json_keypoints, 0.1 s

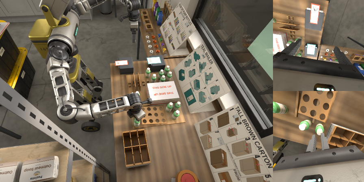R 439 -444 135, 7 5 -100, 57 -82 0, 17. L 455 97 294, 0 0 -100, 0 100 0, 110. Base. Camera 388 -794 948, 7 54 -84, 100 -7 4
{"right": {"points": [431.0, -449.3, 254.9, 428.9, -428.5, 135.3, 449.9, -458.6, 135.3]}, "left": {"points": [455.2, 96.6, 413.8, 455.1, 161.6, 293.8, 455.3, 31.6, 293.8]}, "base": [0.0, 0.0, 0.000]}

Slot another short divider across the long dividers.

{"right": {"points": [432.0, -401.3, 252.8, 429.1, -378.4, 133.7, 454.7, -404.7, 133.7]}, "left": {"points": [455.3, 96.7, 413.8, 455.3, 161.6, 293.8, 455.5, 31.6, 293.8]}}
